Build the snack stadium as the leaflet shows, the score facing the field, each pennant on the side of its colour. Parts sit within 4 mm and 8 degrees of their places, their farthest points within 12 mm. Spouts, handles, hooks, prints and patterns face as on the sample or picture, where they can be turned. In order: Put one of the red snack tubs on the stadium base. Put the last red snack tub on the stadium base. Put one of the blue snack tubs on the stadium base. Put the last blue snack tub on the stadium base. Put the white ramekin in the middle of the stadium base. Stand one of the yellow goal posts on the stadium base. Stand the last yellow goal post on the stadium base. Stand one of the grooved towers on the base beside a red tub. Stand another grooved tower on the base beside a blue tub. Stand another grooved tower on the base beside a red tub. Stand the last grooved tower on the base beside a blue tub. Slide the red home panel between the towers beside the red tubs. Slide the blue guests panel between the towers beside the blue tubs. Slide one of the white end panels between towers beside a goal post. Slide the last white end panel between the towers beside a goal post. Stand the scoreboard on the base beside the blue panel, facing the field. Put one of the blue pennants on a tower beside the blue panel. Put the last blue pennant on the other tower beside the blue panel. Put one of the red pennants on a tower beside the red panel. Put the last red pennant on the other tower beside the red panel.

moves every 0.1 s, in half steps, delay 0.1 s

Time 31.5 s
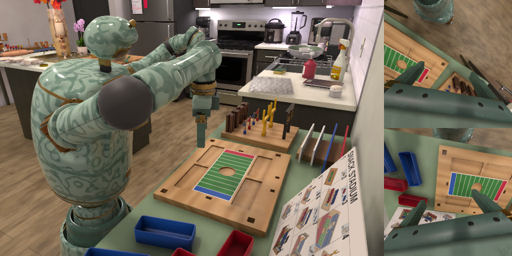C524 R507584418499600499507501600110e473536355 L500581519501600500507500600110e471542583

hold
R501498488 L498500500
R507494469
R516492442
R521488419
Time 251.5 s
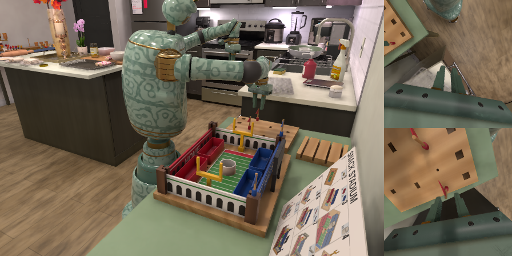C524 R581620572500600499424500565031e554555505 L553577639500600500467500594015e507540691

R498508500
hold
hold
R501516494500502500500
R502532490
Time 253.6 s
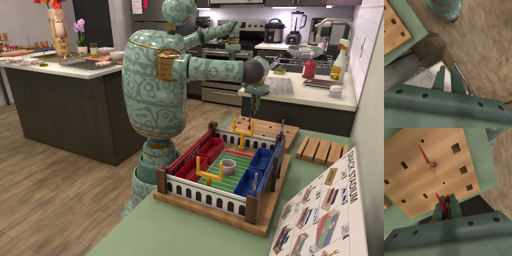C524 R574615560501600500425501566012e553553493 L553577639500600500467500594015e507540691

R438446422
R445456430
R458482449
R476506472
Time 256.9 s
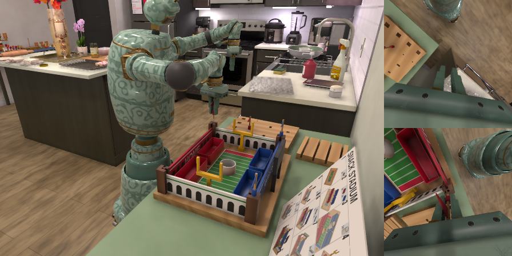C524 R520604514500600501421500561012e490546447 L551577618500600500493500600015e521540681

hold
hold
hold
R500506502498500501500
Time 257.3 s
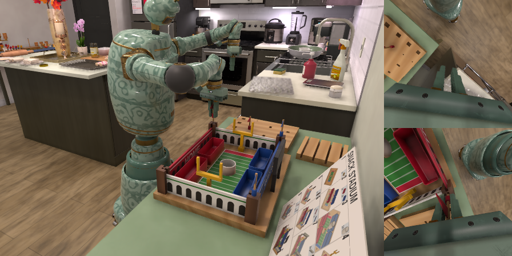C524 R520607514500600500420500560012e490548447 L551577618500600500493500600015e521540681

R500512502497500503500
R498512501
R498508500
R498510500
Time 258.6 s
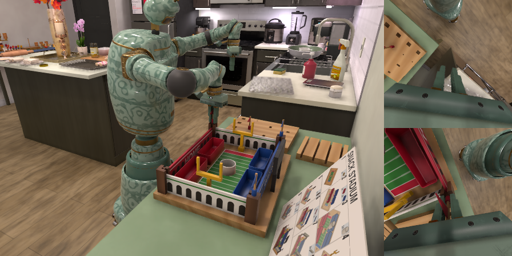C524 R520614514499600499420500560012e491552448 L551577619500600500493500600015e521540681

R498510500
R498506500
R498502500500500502515
R498500500
R500500500500500500500
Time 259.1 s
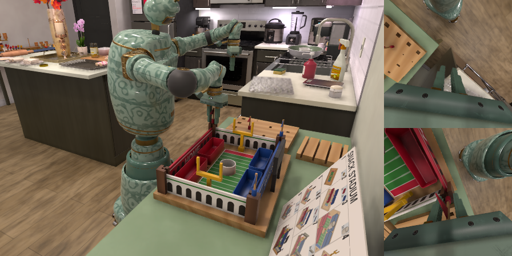C524 R520614514498600499420499560027e491552448 L551577618500600500493500600015e521540681

hold
R498496500
R498480500
R498462501
R500450502
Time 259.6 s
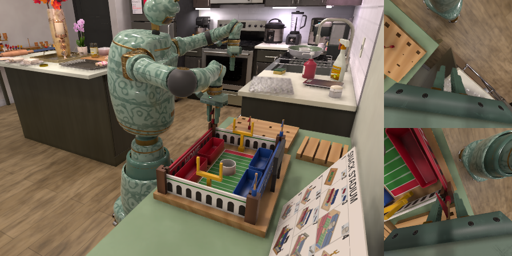C524 R520612514498600499420499560027e491551448 L551577618500600500493500600015e521540681

R500444502
R498440500
R500442500
R509446506
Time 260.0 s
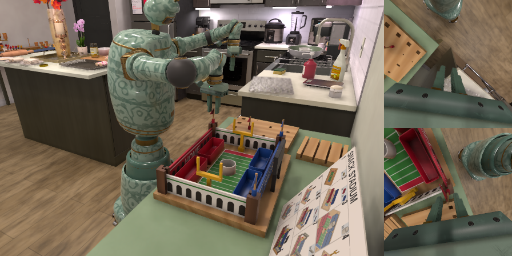C524 R520601514499600499420499560027e491543448 L551577618500600500493500600015e521540681

R523452518500500500504
R551488535500502500500
R578524551500504500500
R591542560500504498500e568540567
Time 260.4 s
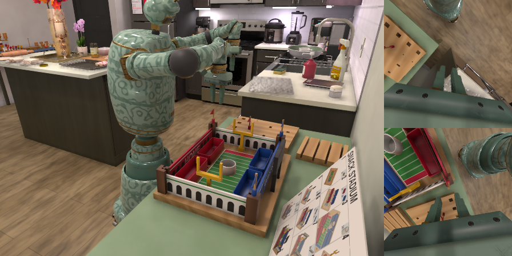C524 R526592518498600499421499561031e495537453 L551577618500600500493500600015e521540681

R595546561500504498500e563544572
R593546561502504499500
R591544560501504496500
R591548560501504496500
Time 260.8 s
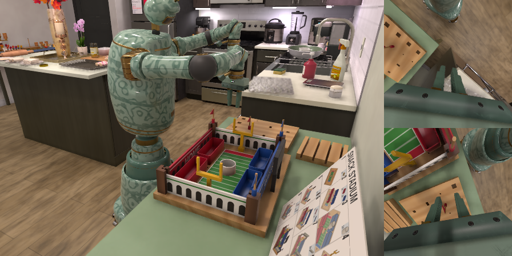C524 R546602531498600499422499563031e509545469 L551577618500600500493500600015e521540681

R585548557501504496500
R566556544
R543562527501502496500
R522556511
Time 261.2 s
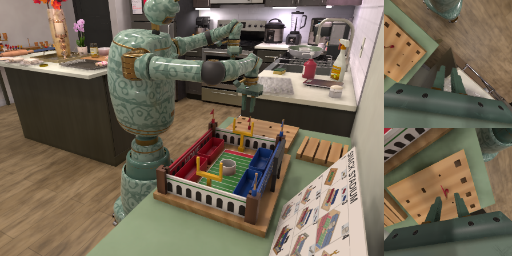C524 R563612543499600499424499565031e517553487 L552577619500600500493500600015e521540681

R507544504
R500524500
hold
hold
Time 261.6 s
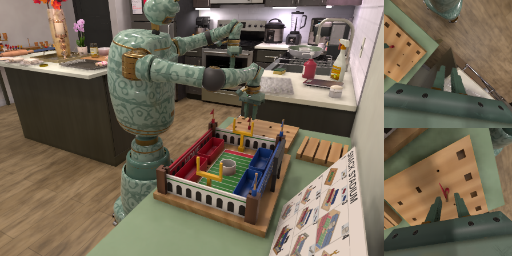C524 R566622544500600500424500565031e517559491 L551577618500600500493500600015e521540681

R500500500
hold
R498502500
R500518498500502502500
R503534497
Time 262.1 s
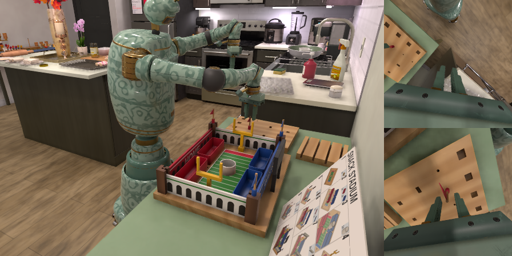C524 R566622544500600500424500565031e517559490 L551577619500600500493500600015e521540681

R502546499
R500550500498500500500
R498542500
R498528500500500500469
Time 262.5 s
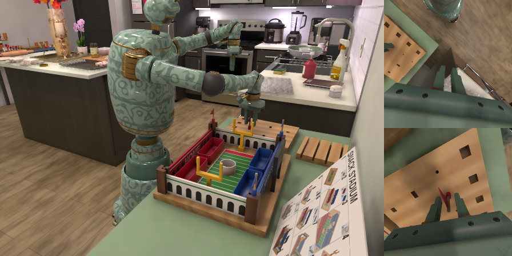C524 R567631544499600499425500566031e517565493 L551577618500600500493500600015e521540681

R498514500
R500502500
hold
R500496500
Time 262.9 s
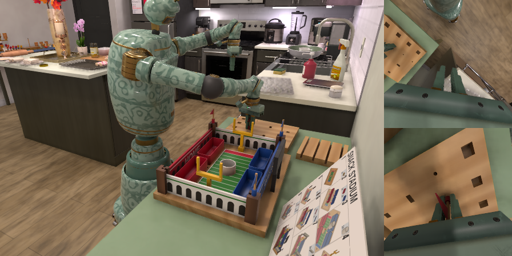C524 R566635544499600499425500566012e517567493 L551577618500600500493500600015e521540681

R500482500
R498464500
R498448500
R498436500
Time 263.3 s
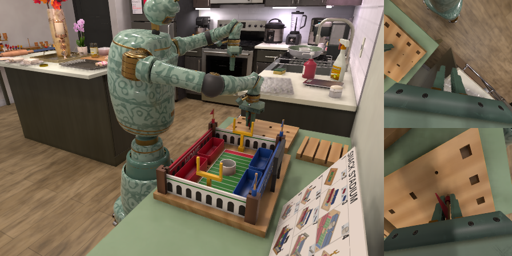C524 R566630544499600499425500566012e517565493 L551577618500600500493500600015e521540681

R495418497
R487406485500500500500
R465422455
R443450427500498500500
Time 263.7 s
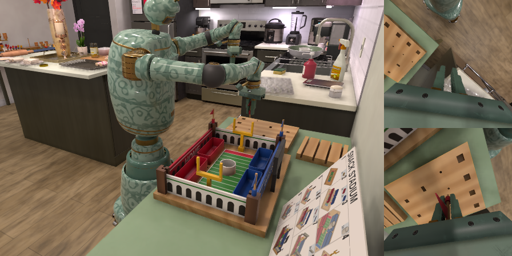C524 R565613542500600499425501566012e517555488 L551577619500600500493500600015e521540681

R431474408
R428486403
R428492403499498504500
R427492401
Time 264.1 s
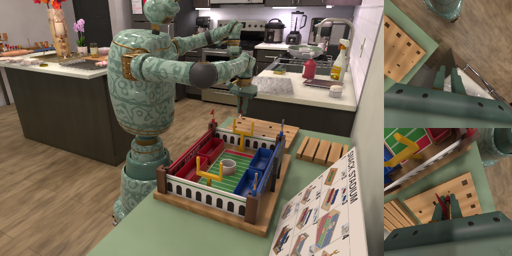C524 R550607522500600500424501565012e508550467 L551577618500600500493500600015e521540681

R424492402500498502500
R424492402
R426492403500498502500
R427492401
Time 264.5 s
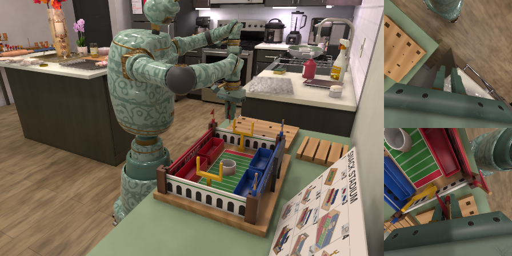C524 R535605501500600500423500564012e491549448 L551577618500600500493500600015e521540681

R427494401500498502500
R425494400
R426492403498498501500
R428492403
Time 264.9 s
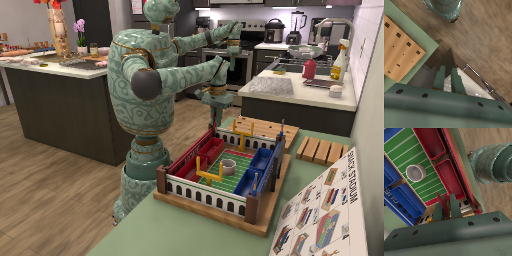C524 R519603480500600500422500563012e466549435 L551577618500600500493500600015e521540681

R428492403500498500500
R425494400
R425494400500498502500
R426492403498498501500
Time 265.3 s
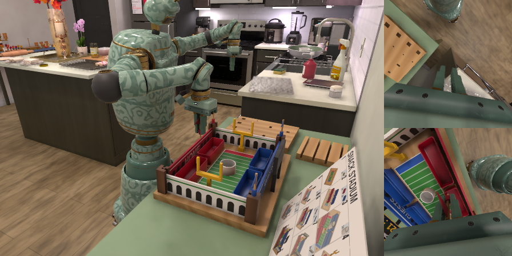C524 R504602459500600501422500562012e440550431 L551577618500600500493500600015e521540681

R426492403
R427492401e409510522
R428492403500498502500
R431494408
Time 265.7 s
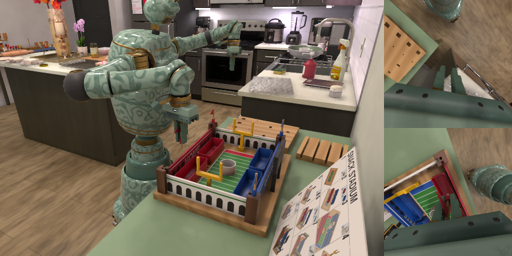C524 R488600439500600500421500561012e418551435 L551577618500600500493500600015e521540681

R441508420
R454524440498500500500
R475534465
R491534488e495514503
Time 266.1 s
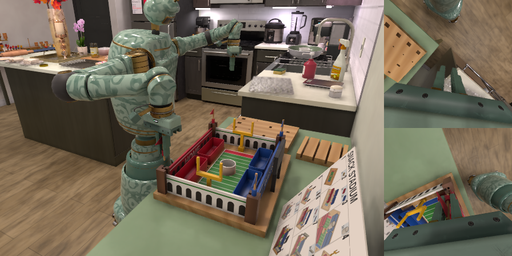C524 R477603424500600501420500561012e407552439 L551577618500600500493500600015e521540681

R499522498
hold
hold
hold
R497502505500494502500
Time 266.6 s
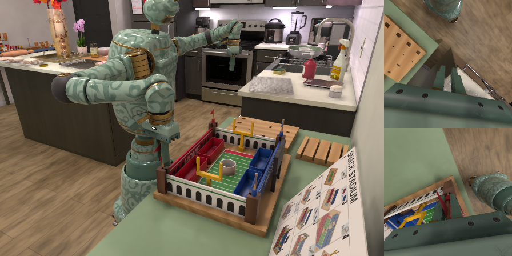C524 R477607423500600500420500560012e406554440 L551577618500600500493500600015e521540681

R496506507497492503500
R497506505497494503500
R500506502
R500508500
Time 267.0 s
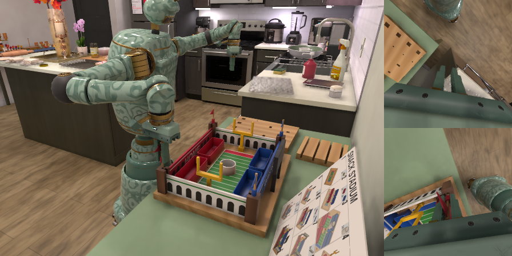C524 R476608424498600499418499557012e406554440 L551577618500600500493500600015e521540681

R500510500
R500512500
R500514500
R500514500
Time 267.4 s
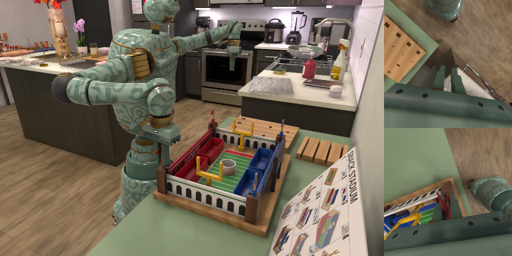C524 R476610424498600499418499557012e406554439 L551577618500600500493500600015e521540681

R500516502
R500516502
R498514500
R498512500
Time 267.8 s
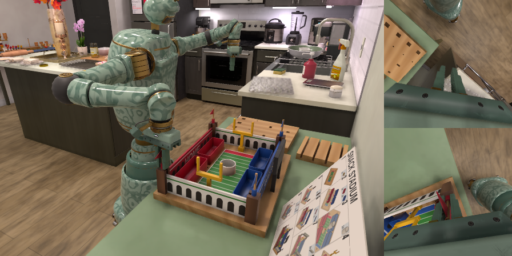C524 R476613424498600499418499557012e406554439 L551577618500600500493500600015e521540681

hold
hold
R500506500
R500500500502500500515
hold
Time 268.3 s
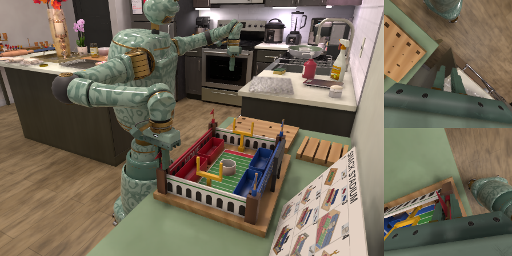C524 R476613424498600499418499557013e406554439 L551577619500600500493500600015e521540681

hold
hold
R498494500
R498480500
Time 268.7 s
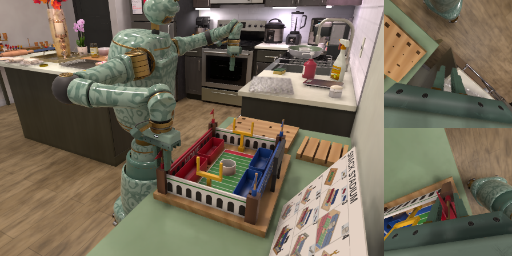C524 R476613424498600499418499557027e406554439 L551577619500600500493500600015e521540681

R498464500e498500501
R500450502e500498500
R500444502e502494499
R498442500
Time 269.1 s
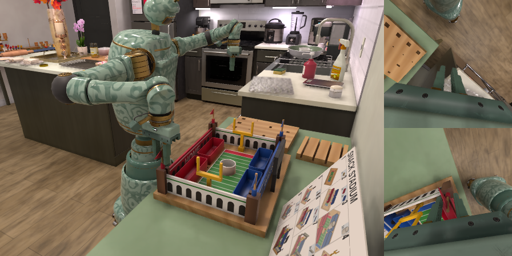C524 R476607424498600499418499557027e406554439 L551577618500600500493500600015e521540681

R500442502
R506438510
R516438520
R538452548
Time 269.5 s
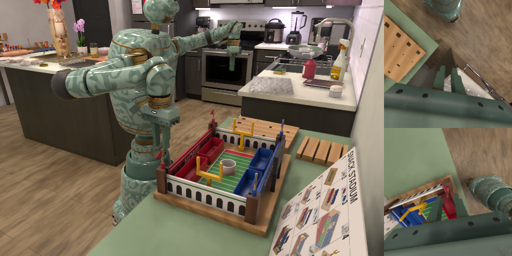C524 R477593425498600499418499557027e407550439 L551577618500600500493500600015e521540681

R563468574e561494475
R574476587
R576476590502500499500
R573476591
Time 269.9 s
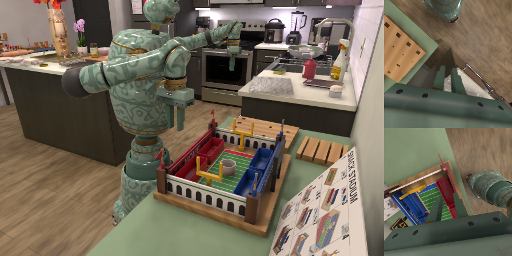C524 R489585438498600498418499557027e419548434 L551577618500600500493500600015e521540681

R573476593
R575476592
R576476590502500499500
R573476591e614486512
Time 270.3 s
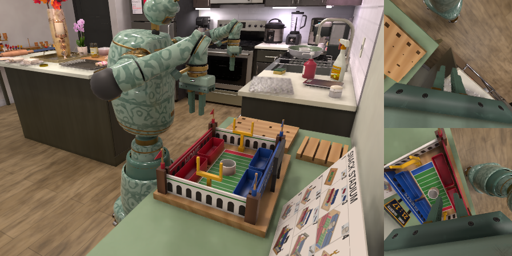C524 R505580458498600499418499557027e443548431 L551577618500600500493500600015e521540681

R571476591e608472521
R569476584e598470527
R561484572
R540502548503500497500
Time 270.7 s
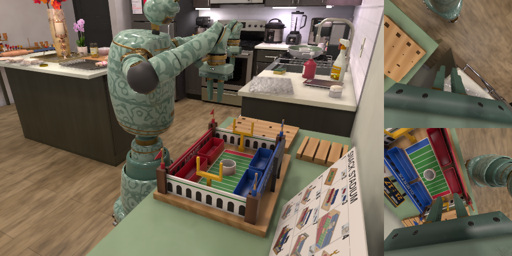C524 R521575477499600499418499557027e467543435 L551577618500600500493500600015e521540681

R521516525
R506516508
hold
hold
